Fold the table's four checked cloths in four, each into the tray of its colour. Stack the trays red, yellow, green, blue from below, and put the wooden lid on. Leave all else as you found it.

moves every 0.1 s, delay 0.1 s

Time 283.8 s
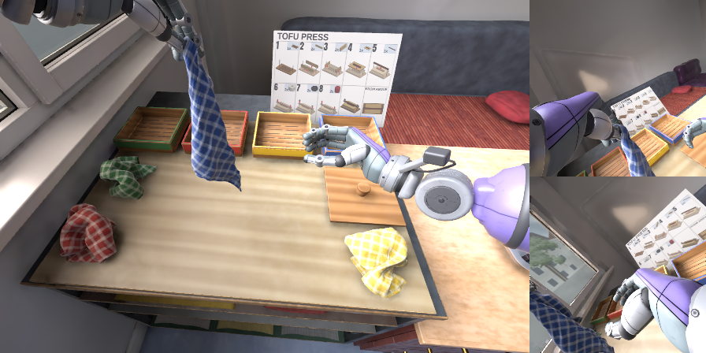C550 R523577332402517509510500600041t515519624i521574625m504575626r487574621e618542257 L475535337540588527471540413000t515454625i522447626m503452626r487453622e385521265 E500550

hold
hold
hold
hold
hold
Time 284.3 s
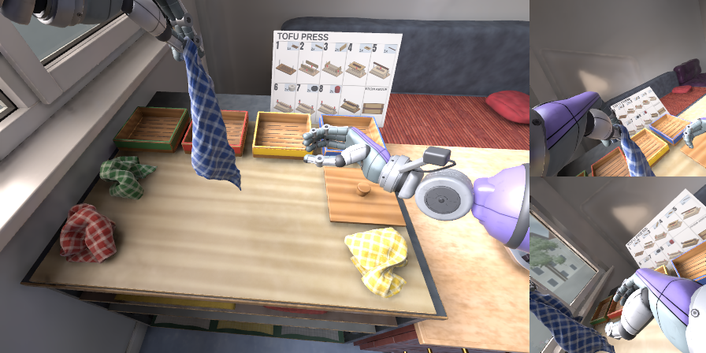C550 R523577332402517509510500600041t515519624i521574625m504575626r487574621e618542257 L475535337540588527471540413000t515454625i522447626m503452626r487453622e385521265 E500550

hold
hold
hold
hold
hold
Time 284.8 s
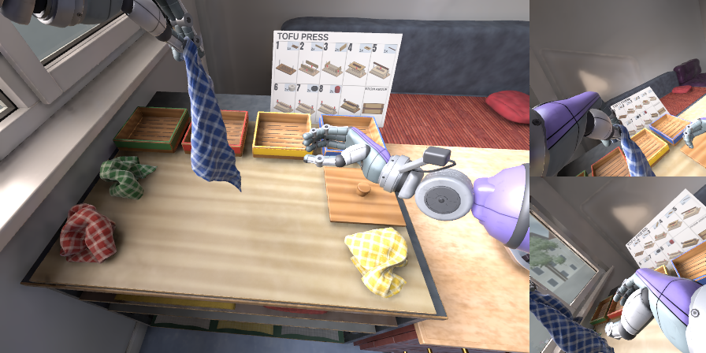C550 R523577332402517509510500600041t515519624i521574625m504575626r487574621e618542257 L475535337540588527471540413000t515454625i522447626m503452626r487453622e385521265 E500550

hold
hold
hold
hold
hold
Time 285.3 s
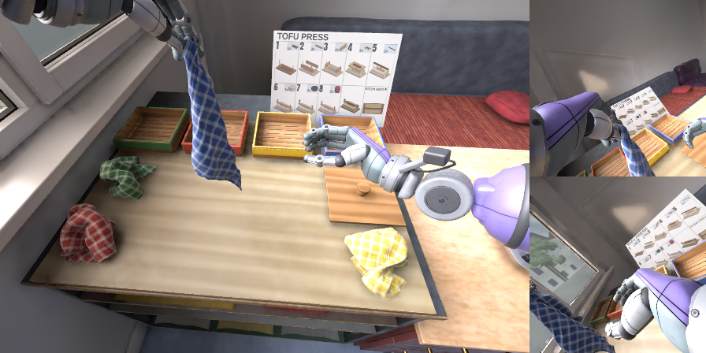C550 R523577332402517509510500600041t515519624i521574625m504575626r487574621e618542257 L475535337540588527471540413000t515454625i522447626m503452626r487453622e385521265 E500550

hold
hold
L500500500500503500500
R499501500500499500500 L501500500501507501500
R498501501500498501500 L502500500502511502500
R498502501500498501500 L502500500502514502500
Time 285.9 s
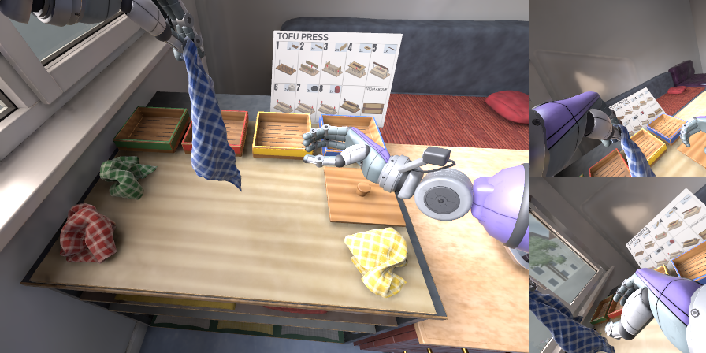C550 R523577332402517509509500600041t515519624i521574625m504575626r487574621e618542257 L475535337541588526465541416000t515454625i522447626m503452626r487453622e385522265 E500550

R498502501500498501500 L502500500501516502500
R498502501500498501500 L502499500501517503500
R498501501500497501500 L503499500502517503500e503499505
R498501501500497501500 L502500500502517502500
R497501501500498501500 L502500500502516502500
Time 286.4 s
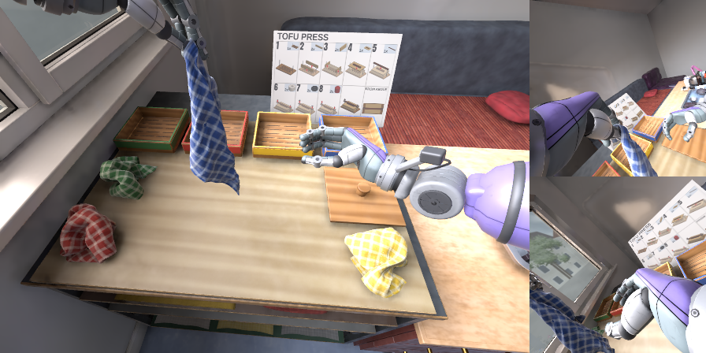C550 R522578332401515505505500600041t515519624i521574625m504575626r487574621e617543259 L476535337542589517443541428000t515454625i522447626m503452626r487453622e385522266 E500550

R497502501500498501500 L502501500502516502500
R498501502500498502500 L503500499502517503500
R498501502500497502500 L503500499502517503500
R498502501 L503499499502517502500
R498502501500498501500 L503499500502517502500m502515491
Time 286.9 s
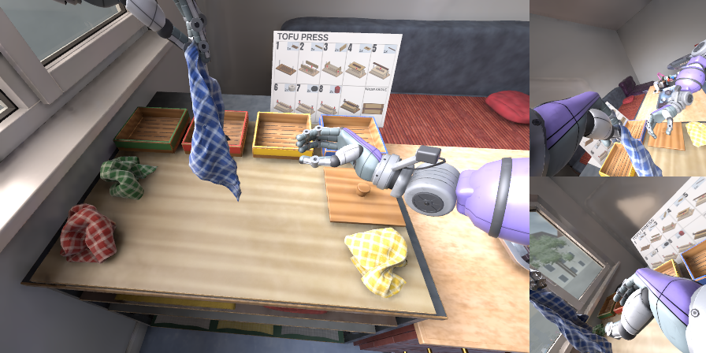C550 R521578333401513501501500600041t515519624i521574625m504575626r487574621e616542262 L477536336542590507423540449000t514453625i522447626m503451626r487453622e389525272 E500550

R498502501500498501500 L503500500502517502500t507457474
R498501501500497501500 L503500500502517503500
R497501501500497501500 L503500500501516503500e513498514
R498501501500497501500 L503500499501516503500
R498501502500498501500 L503500499502516503500
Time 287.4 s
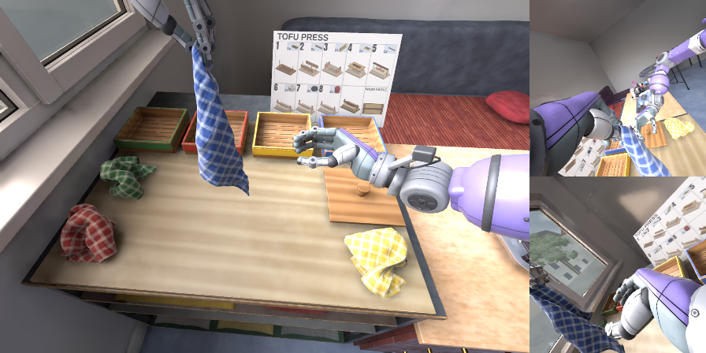C550 R519579333401511496496500600041t515519624i521574625m504575626r487574621e614541265 L479536336539592498411538476000t514453624i522448626m504451627r487453622e395526280 E500550

R498502501500498501500 L503501500502516502500
R498501501500498501500 L503499500501513502500
R499501501 L502500500501509502500
L501499500501505501500
hold
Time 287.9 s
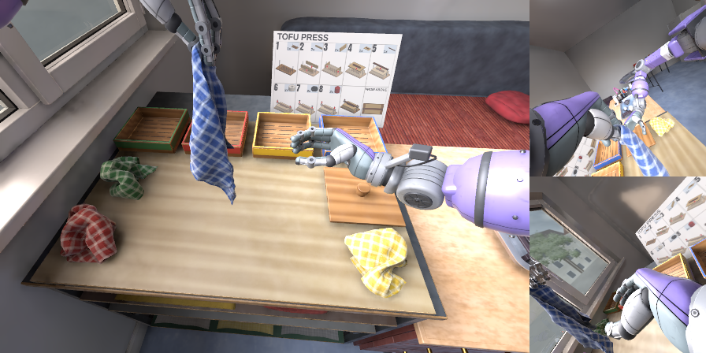C550 R518580334401509493493500600041t515519624i521574625m504575626r487574621e613541267 L480536335534594491406534500000t514453624i522448626m504450627r487453622e403526286 E500550

L500500500
hold
hold
hold
hold
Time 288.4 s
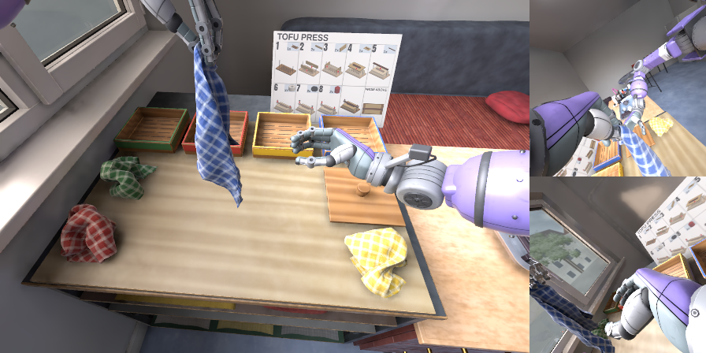C550 R518580334401509493493500600041t515519624i521574625m504575626r487574621e613541267 L480536335534594491406534501000t514453624i522448626m504450627r487453622e403526287 E500550

hold
hold
hold
hold
hold
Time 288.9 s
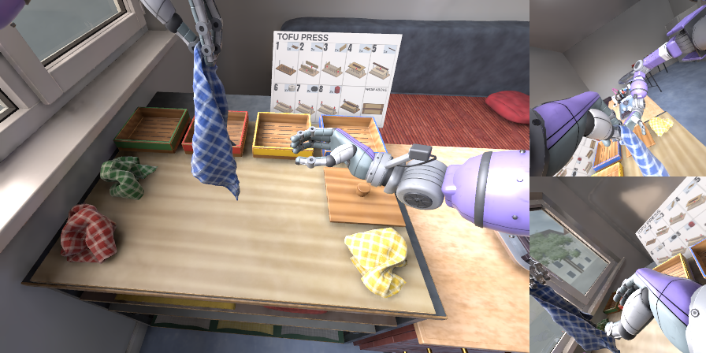C550 R518580334401509493493500600041t515519624i521574625m504575626r487574621e613541267 L480536335534594491406534501000t514453624i522448626m504450627r487453622e403526287 E500550

hold
hold
hold
hold
hold
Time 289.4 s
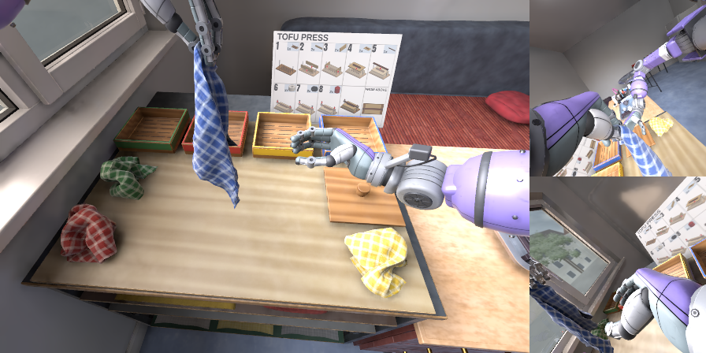C550 R519580334401509493493500600041t515519624i521574625m504575626r487574621e613541267 L480536335534594491406534501000t514453624i522448626m504450627r487453622e403526287 E500550

hold
hold
hold
hold
hold
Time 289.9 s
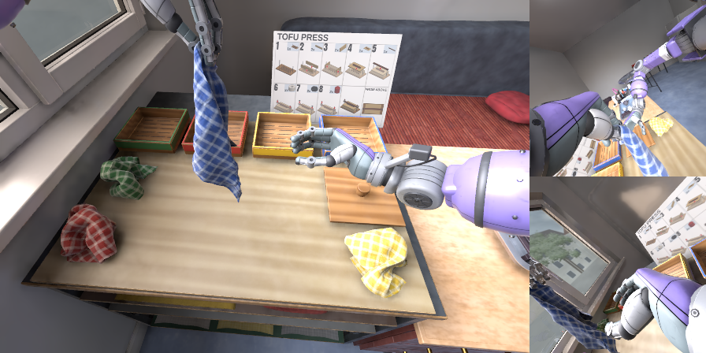C550 R519580334401509493493500600041t515519624i521574625m504575626r487574621e613541267 L480536335534594491406534501000t514453624i522448626m504450627r487453622e403526287 E500550

hold
hold
hold
hold
hold
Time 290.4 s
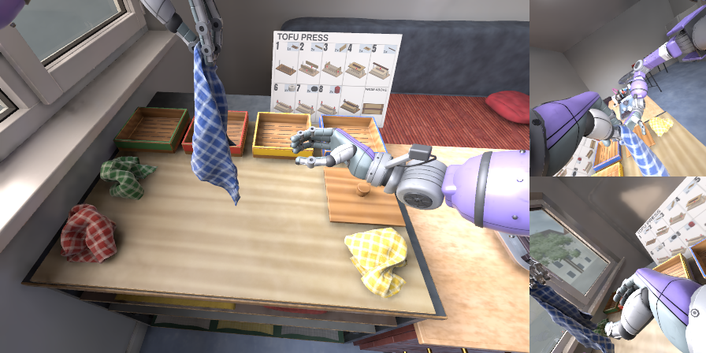C550 R518580334401509493493500600041t515519624i521574625m504575626r487574621e613541267 L480536335534594491406534501000t514453624i522448626m504450627r487453622e403526287 E500550

hold
hold
hold
hold
hold
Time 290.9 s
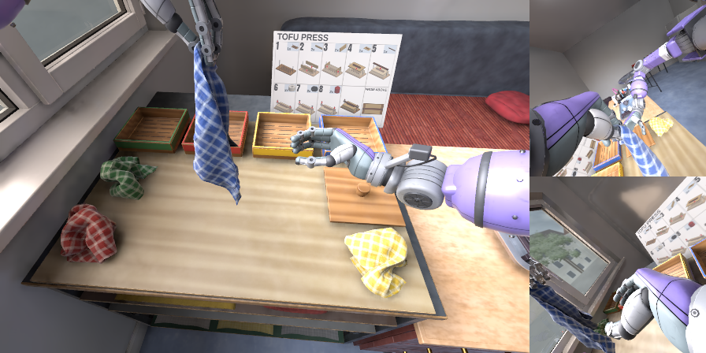C550 R518580334401509493493500600041t515519624i521574625m504575626r487574621e613541267 L480536335534594491406534501000t514453624i522448626m504450627r487453622e403526287 E500550

hold
hold
hold
hold
hold
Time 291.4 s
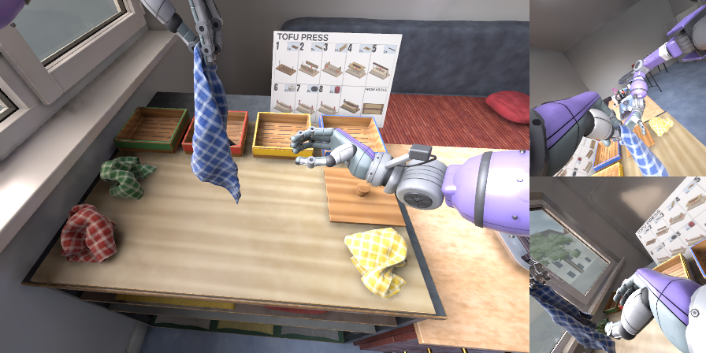C550 R518580334401509493493500600041t515519624i521574625m504575626r487574621e613541267 L480536335534594491406534501000t514453624i522448626m504450627r487453622e403526287 E500550

hold
hold
hold
hold
hold
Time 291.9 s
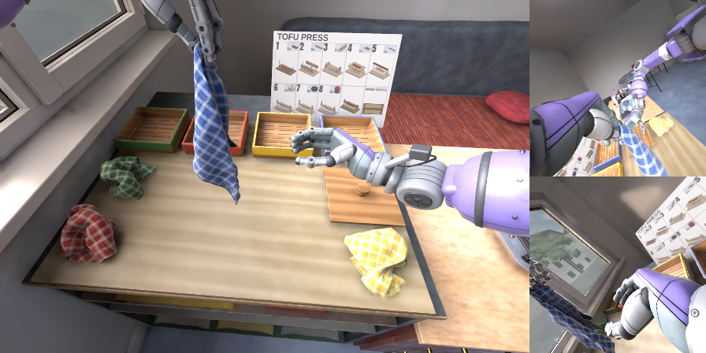C550 R518580334401509493493500600041t515519624i521574625m504575626r487574621e613541267 L480536335534594491406534501000t514453624i522448626m504450627r487453622e403526287 E500550

hold
hold
hold
hold
hold
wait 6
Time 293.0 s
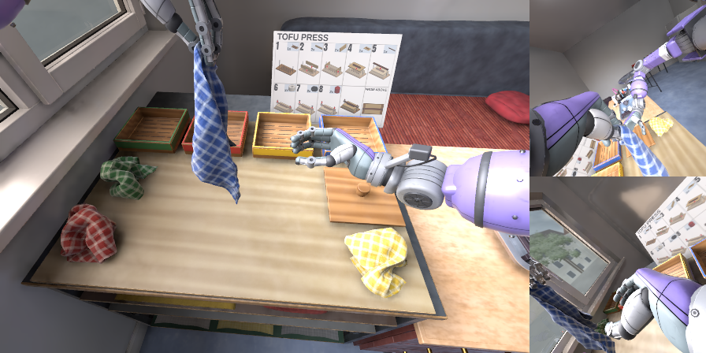C550 R518580334401509493493500600041t515519624i521574625m504575626r487574621e613541267 L480536335534594491406534501000t514453624i522448626m504450627r487453622e403526287 E500550

R491499502500499501500t500503500i500497500m500497500r500498500
R481498505500498501500t500505500i500495500m500495500r500495500
R470497509500496501500i500495500m500495500
R464496511500495501500t499504500i500495500m500495500r500495500
R464497510499495501500t499504500
R466497509499496502500t500507499i499495499m500497499
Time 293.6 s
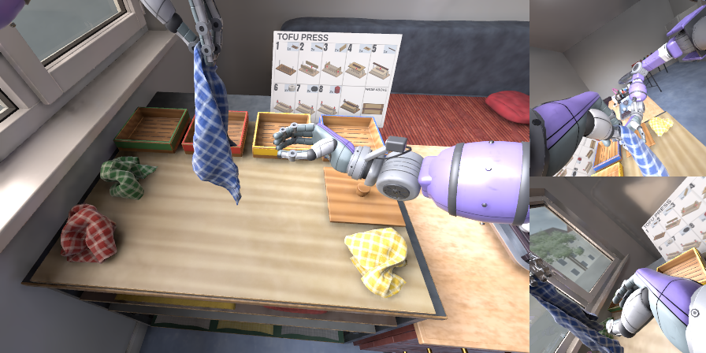C550 R510579336401508489489500599032t516523624i521569625m504570626r487570621e607543275 L480536335534594491406534501000t514453624i522448626m504450627r487453622e403526287 E500550

R471497507500496502500t500501500i500499500m500499500
R476499504500496501500t501505499i500497499m500498499
R480499502500497501500t500498500i500502500m499500500
R482500501i500501500
R485500500m500501501
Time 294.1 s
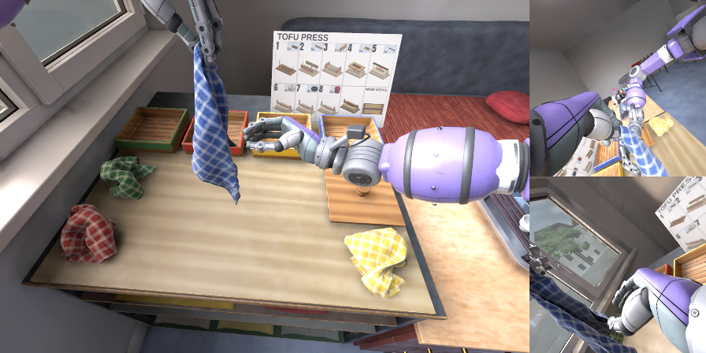C550 R493578339402505480480500598022t515529624i521565625m504566625r487568621e597545284 L480536335534594491406534501000t514453624i522448626m504450627r487453622e403526287 E500550

R488500499
R491500500
R492500502
R494500503
R494500503
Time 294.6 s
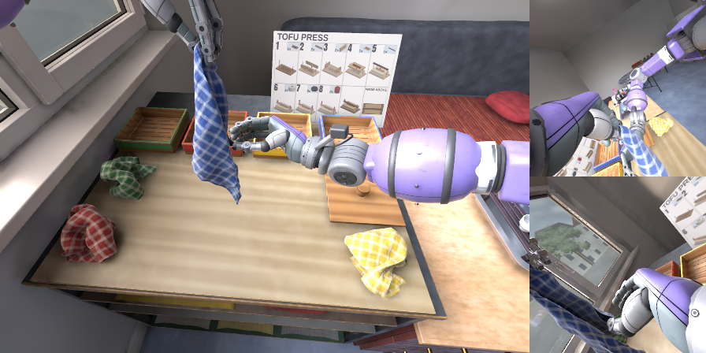C550 R487577340402505480480500598026t515526624i521567625m504567626r487568621e593548286 L480536335534594491406534501000t514453624i522448626m504450627r487453622e403526287 E500550

R495499504
R494499504
R494499503
R494499502
R494499502
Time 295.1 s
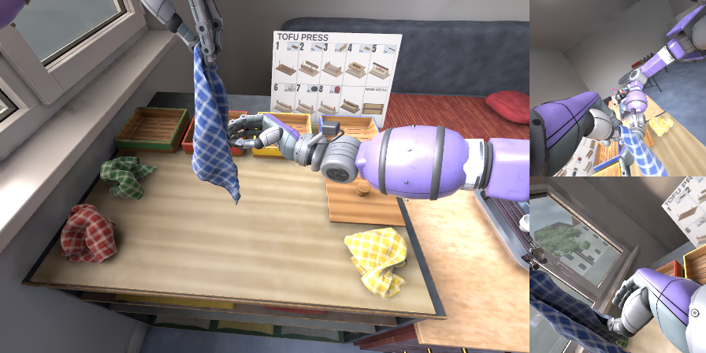C550 R484577342402505480480500598026t515526624i521567625m504567626r487568621e591549287 L480536335534594491406534501000t514453624i522448626m504450627r487453622e403526287 E500550

R494499502
R495500502
R496500501
hold
hold
